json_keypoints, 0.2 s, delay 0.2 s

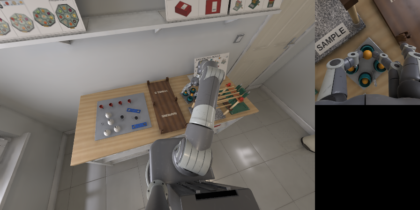R 641 -248 106, -33 17 -93, 46 89 0, 23, tips 0 -24 176, 30 95 176, 0 22 178, -30 95 176. Base. Head -5 57. Camera 10 151 923, 54 -4 -84, -8 -100 0
{"arm": {"points": [680.4, -269.2, 217.7, 631.2, -267.5, 106.1, 651.1, -229.4, 106.2], "thumb": [0.0, -24.5, 175.6], "index": [30.3, 95.5, 175.8], "middle": [0.0, 21.8, 177.8], "ring": [-30.3, 94.9, 175.9]}, "base": [0.0, 0.0, 0.000], "head": [-0.081, 0.997]}

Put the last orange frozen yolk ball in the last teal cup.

{"arm": {"points": [680.0, -268.0, 182.0, 634.7, -260.0, 70.3, 647.7, -234.9, 70.4], "thumb": [0.0, -19.8, 174.1], "index": [30.3, 95.8, 175.2], "middle": [0.0, 13.3, 174.7], "ring": [-30.3, 95.3, 175.8]}, "head": [-0.080, 0.997]}
